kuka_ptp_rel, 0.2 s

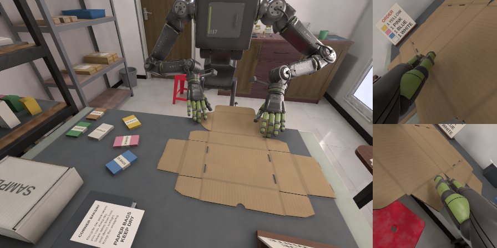R joints 19 32 -55 123 3 -72 47, 394 -66 -5, 13 4 -99, 94 31 14, 23, tips 55 104 74, 27 143 97, 0 141 113, -17 142 101, -40 123 85. L joints 19 55 -48 120 14 -56 53, 437 222 -2, 16 -1 -99, -97 17 -15, 20, tips 56 -104 74, 27 -143 97, 1 -135 117, -18 -145 97, -40 -123 85. Torso joints 380. Base. Camera 1049 18 437, -78 -17 -61, -21 98 -1

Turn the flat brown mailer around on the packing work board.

R: PTP_REL {A1 -1.05, A2 -0.42, A3 -1.20, A4 1.55, A5 -1.38, A6 -0.60, A7 -0.27}
R: GRIP(8.7)
R: SET_middle({middle_x 3.4, middle_y 2.0, middle_z -1.5})
L: PTP_REL {A1 5.50, A2 -4.67, A3 -1.09, A4 -7.01, A5 3.57, A6 0.11, A7 -4.17}
L: GRIP(25.3)
L: SET_middle({middle_x 4.9, middle_y -8.5, middle_z -7.4})
SET_base({forward 0.1, left -0.1, turn_left -0.05})
